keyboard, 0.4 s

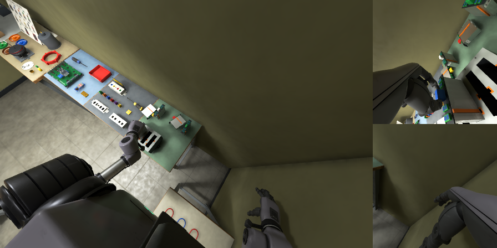R 326 689 -132, 0 100 0, 57 0 82, 96, tips 15 -12 123, 26 105 124, 5 106 125, -16 106 122, -40 102 103. L -326 776 272, -50 82 29, -43 5 -90, 9, tips 14 -29 124, 22 -62 125, 5 -45 63, -12 -42 56, -28 -40 52. Base. Camera 1809, 0 93 36, 100 0 0

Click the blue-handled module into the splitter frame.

L> a4 f7 s3 i2 l1 x9 thumb 2 -5 -1 index 0 4 -1
